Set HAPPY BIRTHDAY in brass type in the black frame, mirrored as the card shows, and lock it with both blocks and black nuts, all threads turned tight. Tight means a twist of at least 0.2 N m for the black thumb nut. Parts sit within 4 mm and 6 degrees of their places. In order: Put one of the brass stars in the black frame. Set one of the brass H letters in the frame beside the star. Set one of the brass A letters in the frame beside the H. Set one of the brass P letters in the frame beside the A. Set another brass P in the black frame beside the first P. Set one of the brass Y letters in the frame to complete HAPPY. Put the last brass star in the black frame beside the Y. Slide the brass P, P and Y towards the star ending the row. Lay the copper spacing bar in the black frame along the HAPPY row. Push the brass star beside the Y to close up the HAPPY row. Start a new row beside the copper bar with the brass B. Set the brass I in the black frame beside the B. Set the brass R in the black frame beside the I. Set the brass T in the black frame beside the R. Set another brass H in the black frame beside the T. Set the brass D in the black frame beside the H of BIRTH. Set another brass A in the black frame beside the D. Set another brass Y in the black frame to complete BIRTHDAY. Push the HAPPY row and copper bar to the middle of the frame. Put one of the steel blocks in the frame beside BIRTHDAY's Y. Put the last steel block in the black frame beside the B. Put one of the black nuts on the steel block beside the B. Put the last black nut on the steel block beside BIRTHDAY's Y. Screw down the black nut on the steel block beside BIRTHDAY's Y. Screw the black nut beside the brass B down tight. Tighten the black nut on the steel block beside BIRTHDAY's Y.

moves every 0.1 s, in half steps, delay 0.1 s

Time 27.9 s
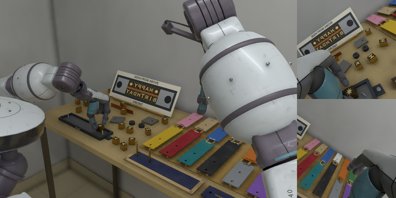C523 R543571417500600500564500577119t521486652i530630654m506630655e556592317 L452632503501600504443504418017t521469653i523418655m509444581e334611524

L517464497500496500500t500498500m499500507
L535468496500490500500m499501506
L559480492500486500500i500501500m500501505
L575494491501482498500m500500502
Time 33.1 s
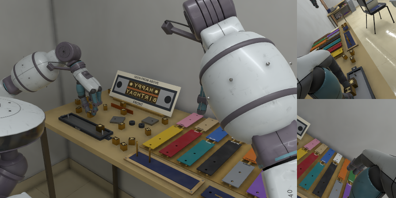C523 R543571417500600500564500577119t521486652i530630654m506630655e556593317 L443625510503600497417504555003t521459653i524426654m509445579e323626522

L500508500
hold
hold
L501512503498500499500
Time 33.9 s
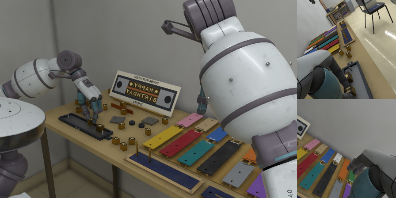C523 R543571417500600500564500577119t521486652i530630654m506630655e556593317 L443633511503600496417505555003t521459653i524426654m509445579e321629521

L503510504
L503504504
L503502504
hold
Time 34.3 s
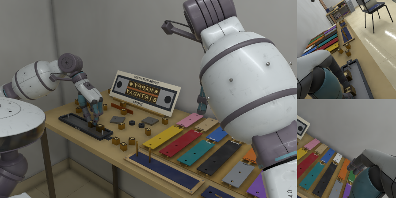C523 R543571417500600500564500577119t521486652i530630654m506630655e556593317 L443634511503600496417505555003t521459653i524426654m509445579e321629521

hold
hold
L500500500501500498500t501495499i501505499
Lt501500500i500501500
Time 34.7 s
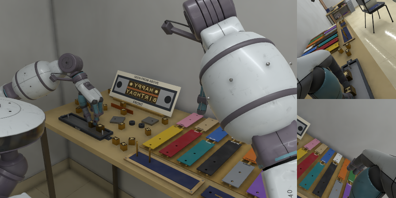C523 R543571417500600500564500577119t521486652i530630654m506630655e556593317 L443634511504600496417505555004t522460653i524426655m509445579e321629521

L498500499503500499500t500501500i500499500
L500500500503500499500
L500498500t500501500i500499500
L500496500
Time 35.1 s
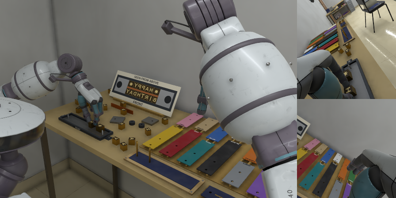C523 R543571417500600500564500577119t521486652i530630654m506630655e556593317 L443634511505600497417505555006t522462653i524425655m509445579e321629521

L500486500t500505500i499495500m500500501
L500476500t500507500i499492500m500501506
L500466500i499492500m500501505
L504462497500498500500m500503506e509484504
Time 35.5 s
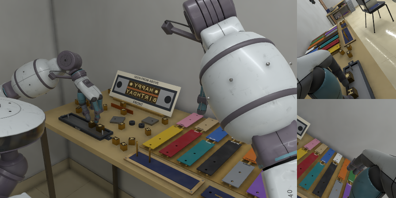C523 R543571417500600500564500577119t521486652i530630654m506630655e556593317 L443630511505600497417505555016t521468653i523417655m509446584e322628521

L523460484500492500500m500500507e521476507
L546462466500482500500
L572476450502472501500m500498505
L590492438502464501500
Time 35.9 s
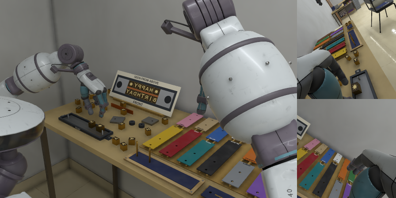C523 R543571417500600500564500577119t521486652i530630654m506630655e556592317 L452622505504600498410505544017t521469653i523415655m509446591e330623524

L598502436500460500500e571474518
L597508435500460500500e572472516
L589518438500464500500e571478513
L579528444501468498500e568486510
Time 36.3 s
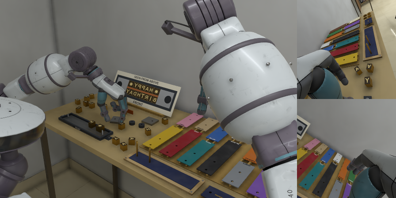C523 R543571417500600500564500577119t521486652i530630654m506630655e556592317 L472624490503600499402503517018t521469653i523415655m509446593e346618527

L563530459501474498500e557492506
L544524472501482498500e540494503
L523512484
L507504494501498498500
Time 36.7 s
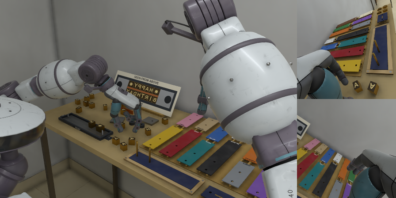C523 R543571417500600500564500577119t521486652i530630654m506630655e556592317 L482629484503600500400503503018t521469653i523415655m509446593e356616528

hold
hold
L511500485
L522504471501498498500
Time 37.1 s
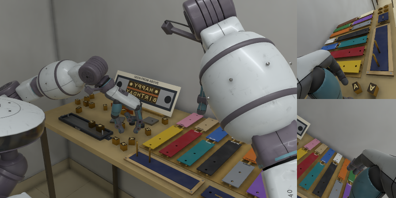C523 R543571417500600500564500577119t521486652i530630654m506630655e556592317 L483629482504600500400504503018t521469653i523415655m509446593e357616528

L518512475
L506520492
L499524502498500499500
L499524502
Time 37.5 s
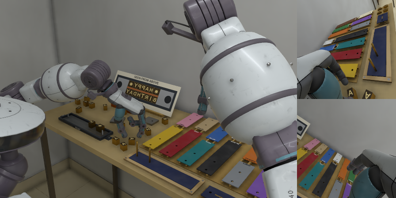C523 R543571417500600500564500577119t521486652i530630654m506630655e556592317 L485632479504600500400504502018t521469653i523415655m509446593e359618528

L500520500
L501514498
hold
hold
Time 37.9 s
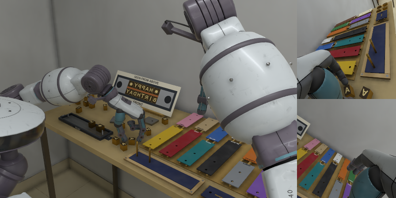C523 R543571417500600500564500577119t521486652i530630654m506630655e556592317 L486636479504600499400504502018t521469653i523415655m509446593e359620528

L499500502
hold
Li500502500
Lt500496500i501506500
Lt500492500
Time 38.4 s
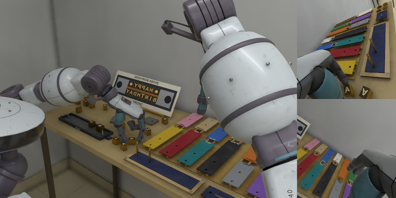C523 R543571417500600500564500577119t521486652i530630654m506630655e556592317 L485636479504600499400504502017t521469653i523416655m509446593e359620528

Lt500491500i501506500
Lt500497500i500505500
Lt500501500i500502499
Lt500497499i500506498m500500498
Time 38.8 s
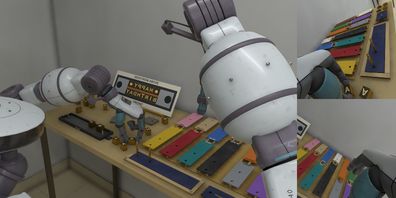C523 R543571417500600500564500577119t521486652i530630654m506630655e556592317 L485635479504600499400504502009t521463653i523421655m509446593e359620528

Lt501491497i501509497m500501496
L500498500t501489497i501510497
L500484500t501489497i502511497m500500496
L500466500m500500496
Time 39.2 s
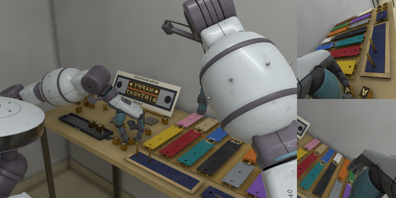C523 R543571417500600500564500577119t521486652i530630654m506630655e556592317 L485635479504600499400504502007t522462653i524423654m509446589e359619528

L501452498m500500496e510468498
L496444500500498500500m500500496
L478442514500486500500
L455446530500474500500i501510497m500500496
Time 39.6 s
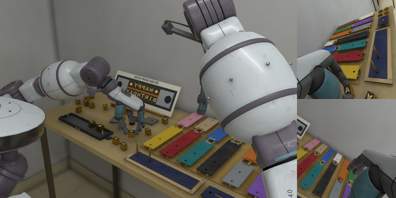C523 R543571416500600500564500577119t521486652i530630654m506630655e556592317 L485625480505600500400505500007t522462653i524423654m509446584e359613528

L430454547500460500500
L411464558499450502500e414472486
L405472562501446503500m500499498e408476484
L404478564502446501500e413480479
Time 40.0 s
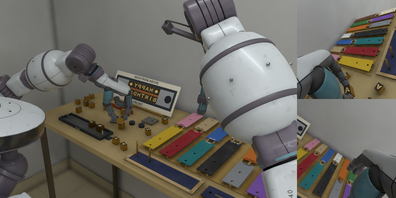C523 R543571417500600500564500577119t521486652i530630654m506630655e556592316 L469616491504600500405504469007t522462653i524423654m509446580e342608525

L404480564502444501500e417486479
L404482564501444503500e426490479
L404488564499444502500e434492476
L410504560501448503500e433502478
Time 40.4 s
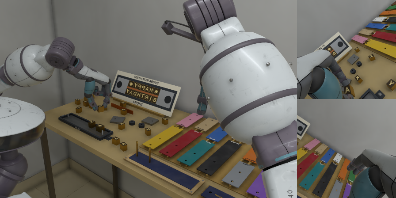C523 R543571417500600500564500577119t521486652i530630654m506630655e556592317 L451612503504600502422504437008t522462653i524423654m509445579e328606522

L439544540501464503500
L471576520501482503500
L492578507
L497558501
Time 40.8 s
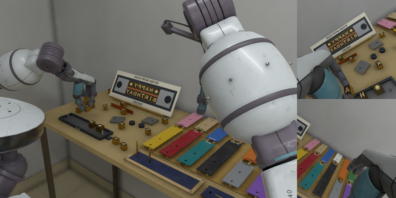C523 R543571417500600500564500577119t521486652i530630654m506630655e556593317 L438622513503600503442504418008t521462653i524423654m509445579e316611518

L498530499
L500510500
hold
hold
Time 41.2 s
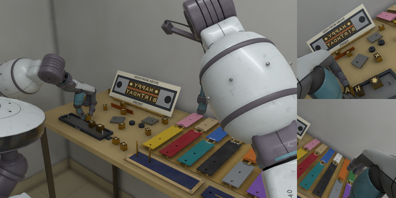C523 R543571417500600500564500577119t521486652i530630654m506630655e556593317 L437628513503600503442504418008t521462653i524423654m509445579e314613518

L502510501
L501520503501500498500
L499526502
L499524502e491506496
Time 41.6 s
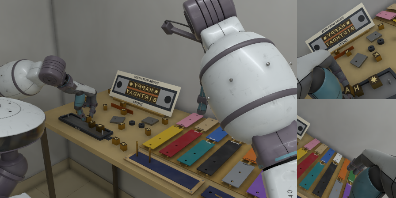C523 R543571417500600500564500577119t521486652i530630654m506630655e556593317 L438630513503600503442504419008t521462653i524423654m509445579e314614518

L504518502e496502498
L505510503e500498500
L509506500
L511500496
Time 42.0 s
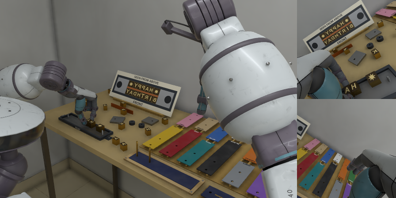C523 R543571417500600500564500577119t521486652i530630654m506630655e556592317 L439634514503600503442505418008t521462653i524423654m509445579e313615517

L516500490
L519498487
L521500483
L520500485
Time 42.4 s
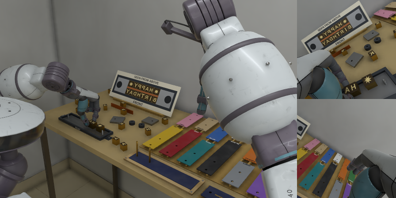C523 R543571417500600500564500577119t521486652i530630654m506630655e556592317 L441634512503600503442505418008t521462653i524423654m509445579e317614519

L516500490
L510502493
hold
hold
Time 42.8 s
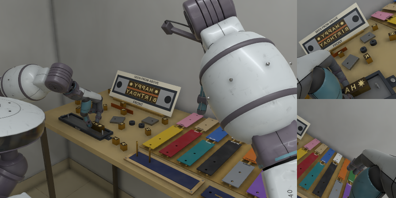C523 R543571417500600500564500577119t521486652i530630654m506630655e556592317 L445635509503600503442505418008t521462653i524423654m509445579e321614520

hold
L500500500502498501500t501494499i501505499
Lt500499500i500501500
L502500501501500503500t500501500i500499500
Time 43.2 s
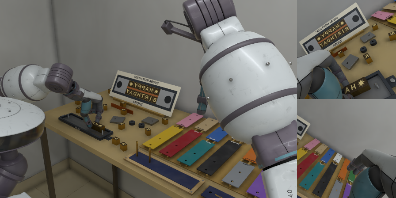C523 R543571417500600500564500577119t521486652i530630654m506630655e556592317 L445635509503600504443505418009t521463653i524423655m509445579e322614521

hold
L500500500501500503500t500501500i500499500
L500496500502500501500i500499500
L500486500t500504500i499496500
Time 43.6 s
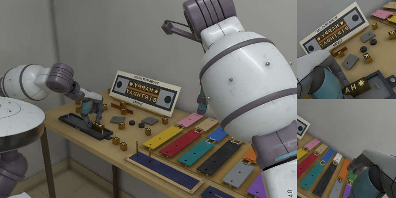C523 R543571417500600500564500577119t521486652i530630654m506630655e556592317 L445634509501600505443505418011t521465653i524421655m509445579e323613521

L500474500
L500464500i499497500m500500502
L501460503500498500500i500498500m500501507
L511462514496482494500i500498500m500502509e520480505
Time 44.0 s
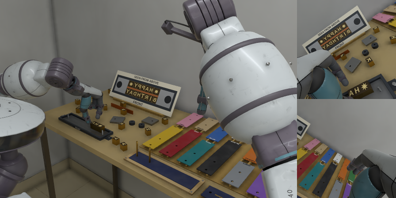C523 R543571417500600500564500577119t521486652i530630654m506630655e556592317 L445627509502600505443505418016t521468653i523417655m509446582e324611521

L521466525492462488500m500502506e535480510
L531476537491446482500m500501504e547482513
L536488546490436478500m500500503e553488514
L540496547495430473500e557496515
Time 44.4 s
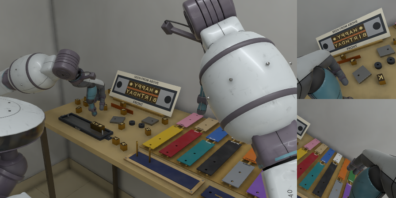C523 R543571417500600500564500577119t521486652i530630654m506630655e556592317 L451622516514599500477503403016t521468653i523416655m509448589e333607523

L539502545497430472500m500499502e562496513
L540506543501430474500m500499502e563488512
L539508545506428474500e567474507
L541514544510428474500m500499502e566460504
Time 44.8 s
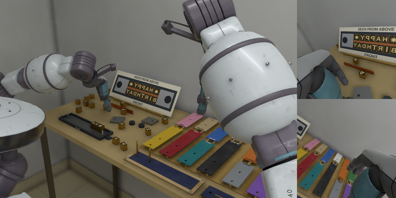C523 R543571417500600500564500577119t521486652i530630654m506630655e556592317 L460622525530595508523501403017t521468653i523416655m509447591e343606525

Re500500500 L541522541514430475500e566438495
L540526536515434478500e568420487
L536524532515438483500e572420483
L529518527515452487500e566434482
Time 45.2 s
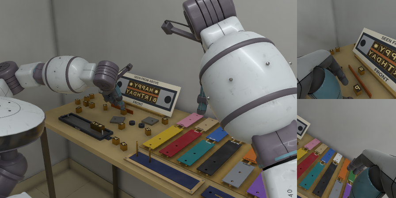C523 R543571417500600500564500577119t521486652i530630654m506630655e556592317 L470627535536586536572499430017t521468653i523416655m509446593e361590523

L521514521511466492500e549454485
L510504511506482496500
hold
hold
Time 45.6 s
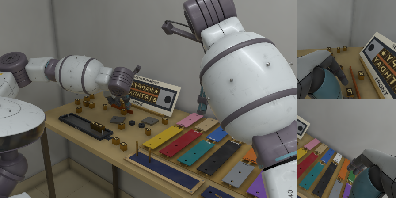C523 R543571417500600500564500577119t521486652i530630654m506630655e556593317 L473629538532583546582500443017t521468653i523416655m509446593e368584521

hold
L498504514499500497500
L496510527
L494526522
L498536508
